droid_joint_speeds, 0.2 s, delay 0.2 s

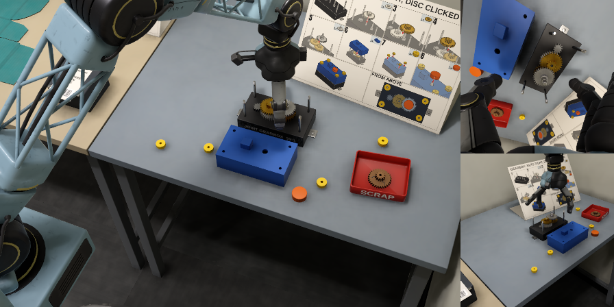R joints 38 38 15 95 -12 48 -41, 690 -322 139, 0 0 -100, 92 40 0, 123, tips 0 -77 176, 30 125 157, 0 70 178, -30 124 157. Torso joints 485. Base. Camera -259 -683 1291, 52 28 -80, 39 -92 -6

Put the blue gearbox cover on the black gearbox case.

[0.20, -0.10, 0.21, 0.23, -0.12, -0.06, -0.70, 0.37, 0.000, 0.023, -0.003, 0.000, 0.000, 0.000, 0.000, -0.035, 0.001, 0.000, 0.000, 0.000, 0.000, 0.000, 0.000, 0.00]
